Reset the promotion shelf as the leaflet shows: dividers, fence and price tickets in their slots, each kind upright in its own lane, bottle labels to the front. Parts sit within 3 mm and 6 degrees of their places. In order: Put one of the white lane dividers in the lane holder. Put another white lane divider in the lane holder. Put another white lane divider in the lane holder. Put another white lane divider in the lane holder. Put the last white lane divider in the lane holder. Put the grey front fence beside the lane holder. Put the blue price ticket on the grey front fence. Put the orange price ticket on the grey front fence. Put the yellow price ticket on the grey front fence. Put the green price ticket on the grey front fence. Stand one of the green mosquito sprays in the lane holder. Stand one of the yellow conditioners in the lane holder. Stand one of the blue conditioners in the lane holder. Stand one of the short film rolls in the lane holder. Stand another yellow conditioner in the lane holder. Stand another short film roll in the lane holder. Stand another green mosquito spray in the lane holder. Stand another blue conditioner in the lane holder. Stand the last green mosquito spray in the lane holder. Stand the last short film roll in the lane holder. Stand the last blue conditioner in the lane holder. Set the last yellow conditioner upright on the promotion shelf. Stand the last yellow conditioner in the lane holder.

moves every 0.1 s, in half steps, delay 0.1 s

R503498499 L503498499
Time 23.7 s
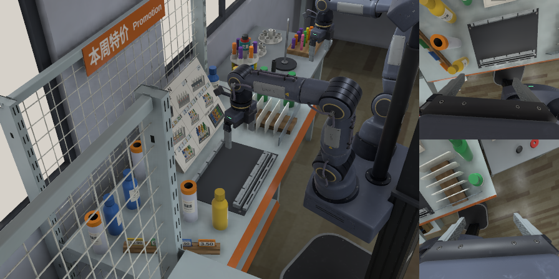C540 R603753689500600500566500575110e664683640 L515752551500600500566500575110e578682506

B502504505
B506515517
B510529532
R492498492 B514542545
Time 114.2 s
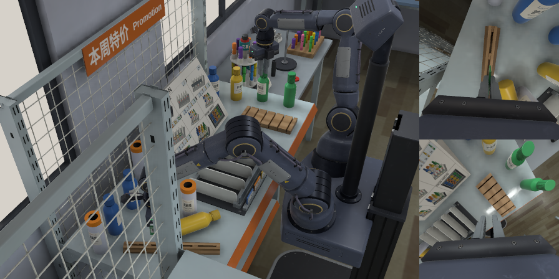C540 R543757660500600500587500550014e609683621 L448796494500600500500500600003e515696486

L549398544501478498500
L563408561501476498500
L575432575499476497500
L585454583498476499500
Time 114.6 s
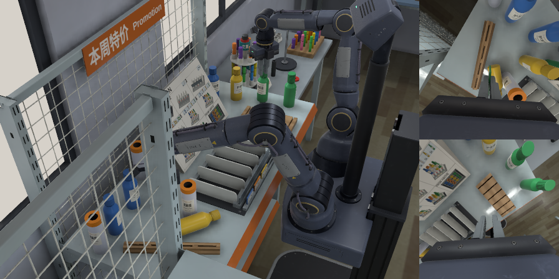C540 R543757660500600500587500550014e609683621 L458773503499600500484500599003e530687485

L588476586500476500500
L592488590501476498500
L591496588501476498500
L589496587502476501500
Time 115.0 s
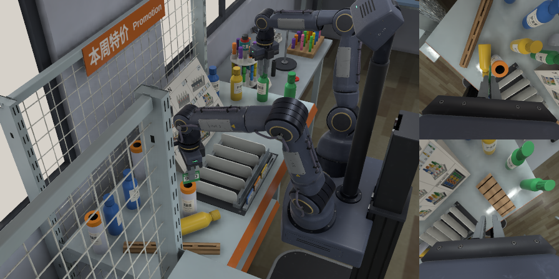C540 R543757660500600500587500550014e609683621 L475767520499600500468500595003e541682484

L594496591502476501500
L592496590501476498500
L590496590501476498500
L590496590501476498500
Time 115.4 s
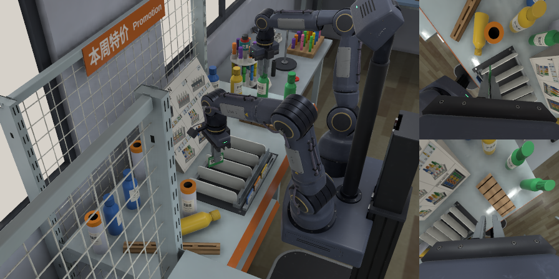C540 R543757660500600500587500550014e609683621 L497766542499600500449500586003e545681486

L592496590501476498500
L593496589503474499500
L589498587502474501500
L591502588500476500500
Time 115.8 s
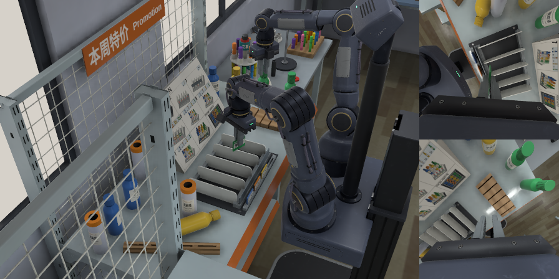C540 R543757660500600500587500550014e609683621 L517765562500600500434500575003e545680494

L589516587501476498500
L585534583503476499500
L576560573502476501500e504512584
L565582562502476501500
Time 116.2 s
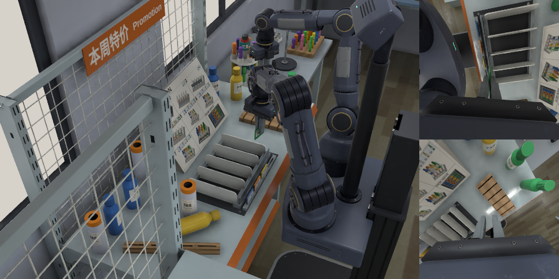C540 R543757660500600500587500550014e609683621 L536769581500600499422500562003e546680510

L546600545503476499500
L533612531503478499500
L521616517503484499500
L510608508502490501500
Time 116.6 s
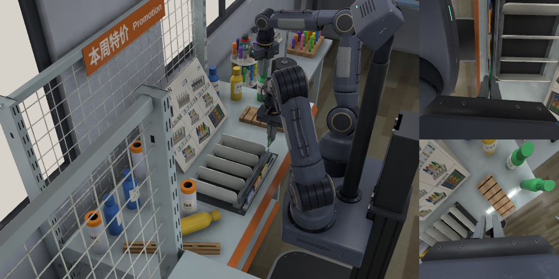C540 R543757660500600499587500550014e609683621 L547791593500600499412500547003e548685530

L502586501
L499558497
L499528497
L500508496
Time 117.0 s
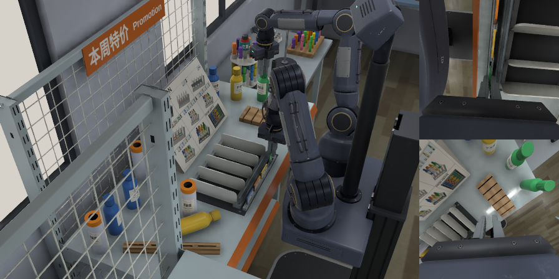C540 R543757660500600499587500550014e609683621 L549810594500600500410500543003e548692542

hold
hold
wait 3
L499500497
hold
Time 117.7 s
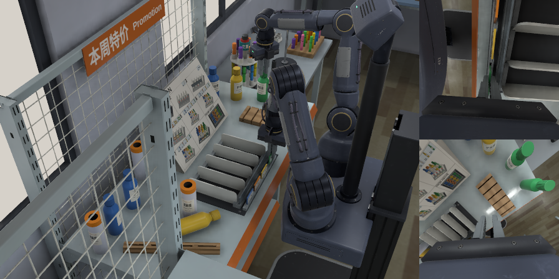C540 R543757660500600499587500550014e609683621 L549811594500600500410500543003e548692543

hold
hold
L499504493
L498510490
L497512492500498500500
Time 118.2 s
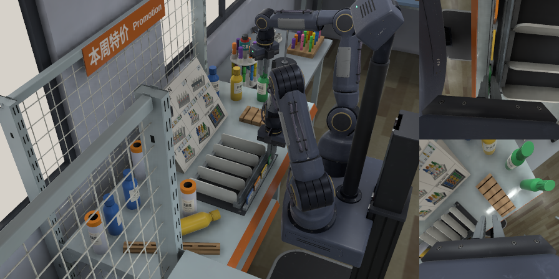C540 R543757660500600499587500550014e609683621 L548812593500600500410500543003e548692543

L499510497
L501510498
L501514498
hold
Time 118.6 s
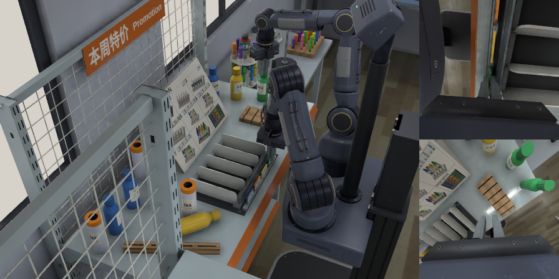C540 R543757660500600499587500550014e609683621 L548813593499600499409500542003e548693544

hold
hold
hold
L500502496
L500494496
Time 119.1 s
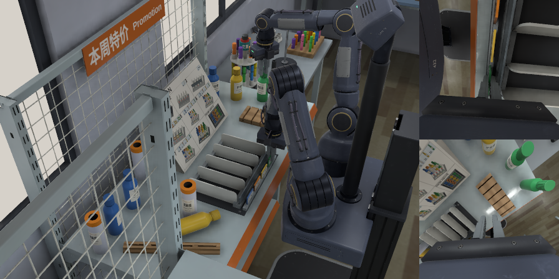C540 R543757660500600499587500550014e609683621 L548814593500600500409500542003e548694545

L500488496
L502486496
hold
L501496498
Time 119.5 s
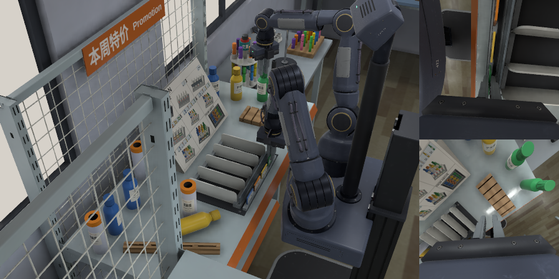C540 R543757660500600499587500550014e609683621 L548812593500600500409500542003e548693543

hold
L501498498
hold
L502500501
L503504503500502500500
L502506501
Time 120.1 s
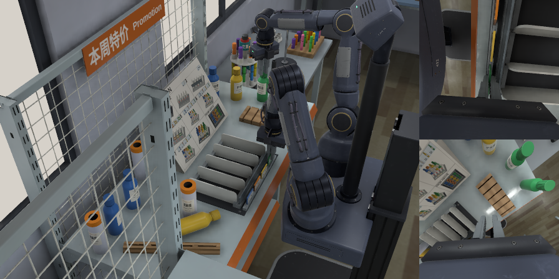C540 R543757660500600499587500550014e609683621 L548812593500600500409500543003e548693543

L501508498
L502512496
L502512496
L501508498
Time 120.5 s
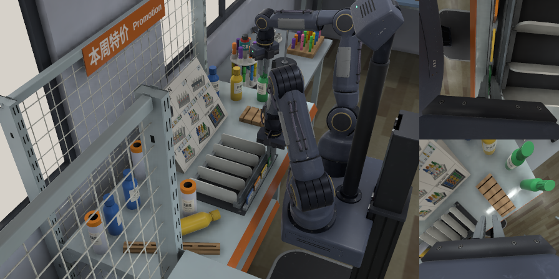C540 R543757660500600499587500550014e609683621 L548814594500600500410500543003e548694545

hold
hold
hold
L502502496
L502506496500500500511
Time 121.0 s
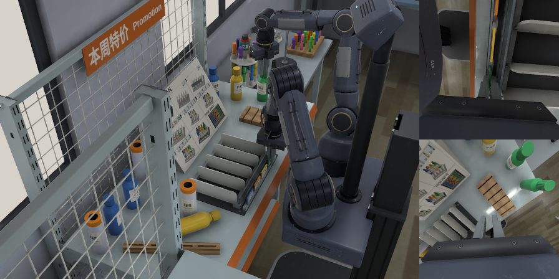C540 R543757660500600499587500550014e609683621 L548815594500600500410500543003e548694546

hold
hold
hold
hold
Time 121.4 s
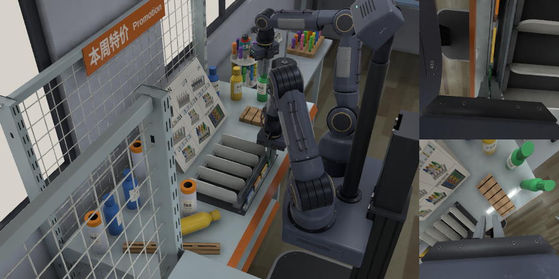C540 R543757660500600499587500550014e609683621 L548816593500600500410500543008e548695546

hold
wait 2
L501472498
R500496496502500501540 L499442497
R489492485502498501540 L493414491500504500500
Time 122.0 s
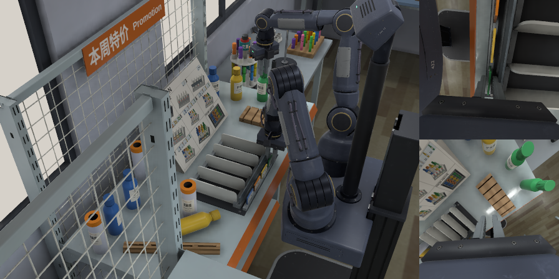C540 R543757660500600499587500550014e609683621 L548816593500600499410500543014e548694545

R476488470500496500540 L485398479500510500500
R453494452502492501540 L467402460500518500500
R432504435506486502527 L450412442500524500500
R418512420508476506500 L438432426500528500500
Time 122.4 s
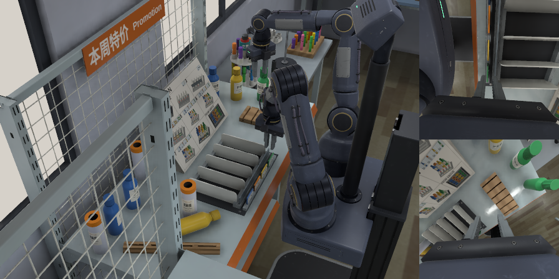C540 R537756655500600500585500553045e607683621 L544794589500600500413500550014e547685529

R414516416510470508500 L431452417500528500500
R411518413510470508500 L424466412498528499500
R409520412508468508500 L421474409498528499500
R409520412507468509500 L423476409500528500500
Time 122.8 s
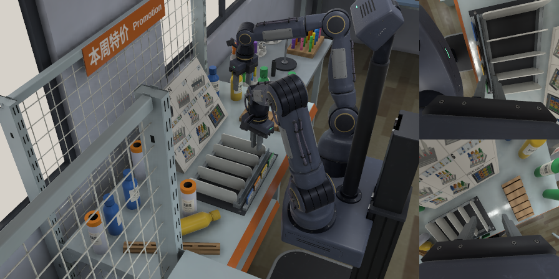C540 R520759639495600506574500567058e597684620 L531783575500600501424500565014e543681507

R409520412508468512500 L423476409499528502500
R411518413508468512500 L424474412499528502500
R411520413506468511500e429522483 L424470412497528501500
R410520415504468510500 L424466412497528501500
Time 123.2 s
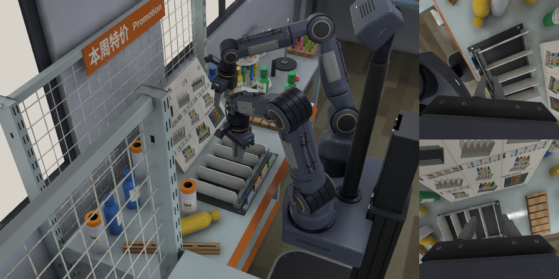C540 R500763620487599510556499583058e582687617 L514777555500600501440500580014e543681491

R406520413504468512500 L421464413500528500500
R411518413504468512500 L425464415500528500500
R409518412503468514500 L425462415497528501500
R410518415503468514500 L428460418497528501500
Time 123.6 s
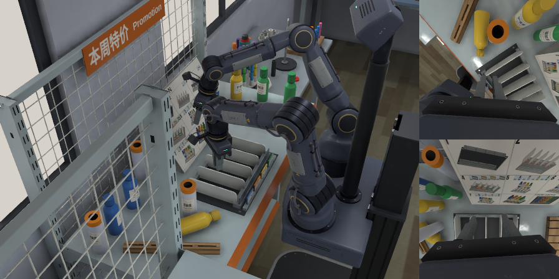C540 R479768601477597509534500594058e565693611 L496770536501600501458499591014e546681482

R410520415503468514500 L426458417499528502500
R414522416502474512500 L430460419500524500500
R424520427501480509500 L439466429498518499500
R441518445500486506500 L451476445497510501500
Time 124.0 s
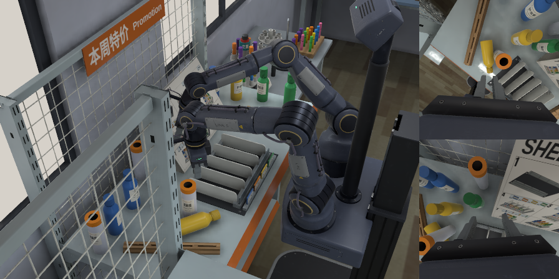C540 R457774579466594504509500600058e550703601 L478760515501600501479499598014e545682480

R461514469 L471484466499504502500
R481508488 L487492484
hold
L504498502
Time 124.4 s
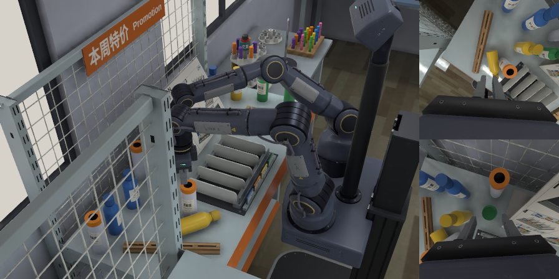C540 R447777571464593501503500600058e542712595 L470757506500600500484500599014e543683481

hold
hold
hold
R506496502
R505496504 L505498504
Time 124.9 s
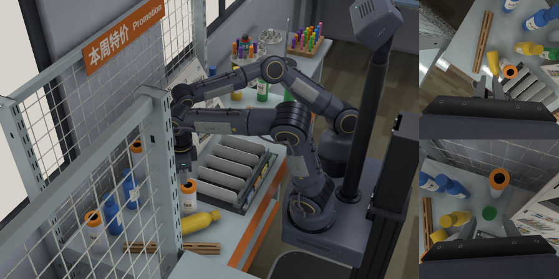C540 R447777571464593501503500600058e542712595 L470757506500600500484500599014e543683481

hold
hold
R504498502
hold
R501506503
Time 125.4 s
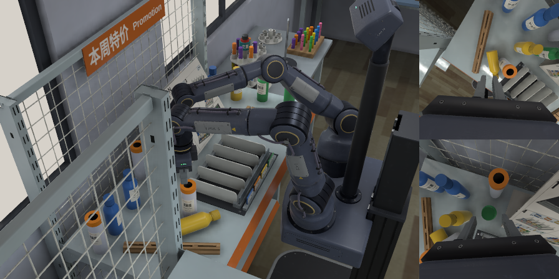C540 R447777571464593501503500600058e542712595 L470757507500600500484500599014e543683481

R491526501499498502500
R482544501
R480548500
R484540502
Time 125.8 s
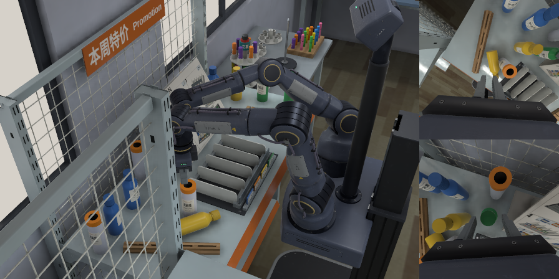C540 R444784571463593501502500600058e540715595 L470757507500600500484500599014e543683481

R493520501
hold
R504496500
R504498500500500500460
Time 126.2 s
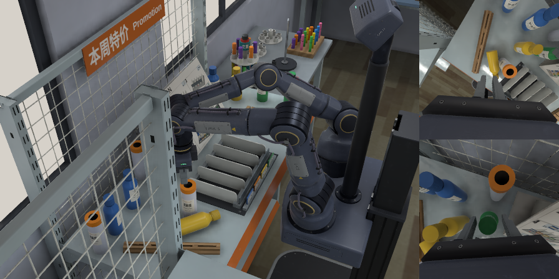C540 R442788571463593501503500600058e538719594 L470757507500600500484500599014e543683481

R502498501500500500460
R502498501500500500460
R504498500500500500460
R504498500500500500460
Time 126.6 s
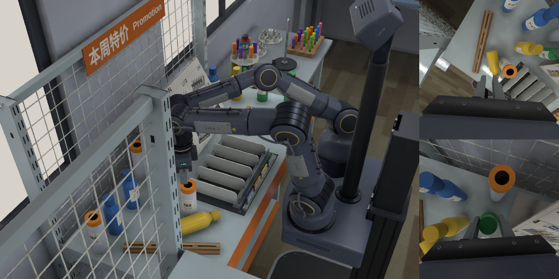C540 R442788571463593501503500600041e538719594 L470757507500600500484500599014e543683481

hold
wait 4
R504468502
R506436502
R515406500
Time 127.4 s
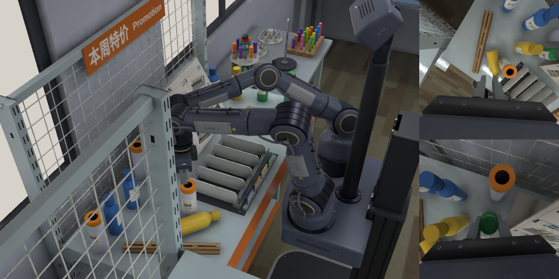C540 R442786571464593501503500600033e538718594 L470757507500600500484500599014e543683481

R534396501499498502500
R564398503501496503500e554430527
R593420506
R612448507500498500500
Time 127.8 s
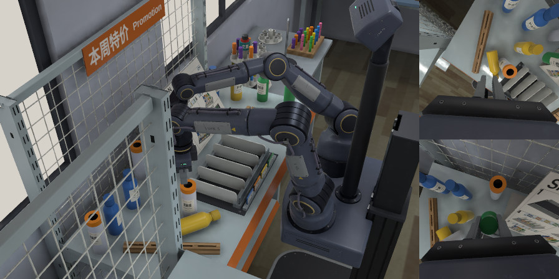C540 R450766571462593501501500600033e546707596 L470757507500600500484500599014e543683481

R621468511499496497500
R624480525499496497500
R618488545501496498500
R606498568
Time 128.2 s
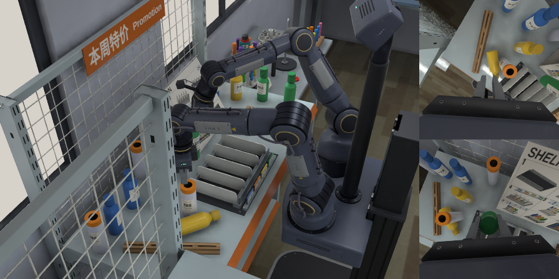C540 R475757574462593499498500600033e568690606 L470757507500600500484500599014e543683481

R592504586500496500500
R574510602
R559516609501496498500
R550526610
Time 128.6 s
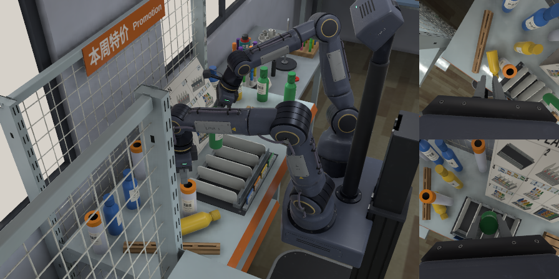C540 R494758592462593499496500600033e589684616 L470757507500600500484500599014e542683481

R542530596500498500500
R531534565
R519534538
R507520514
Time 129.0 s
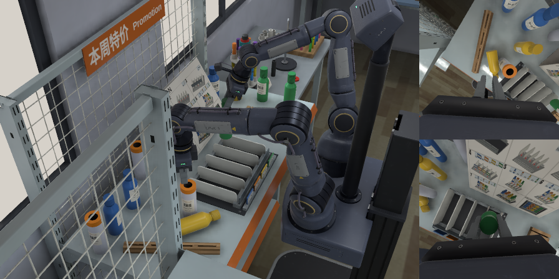C540 R503765612462593498494500600033e598684622 L470757507500600500484500599014e542683481

hold
hold
hold
hold
hold
